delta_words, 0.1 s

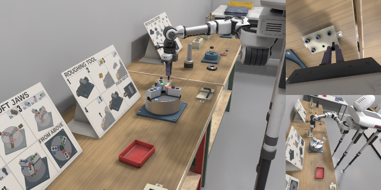R 138 617 1558, -1 100 0, 47 0 88, 13. Base. Camera 688, 0 43 90, 100 1 0

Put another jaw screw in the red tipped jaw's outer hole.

R up 5 near 6 close 13 B500500500
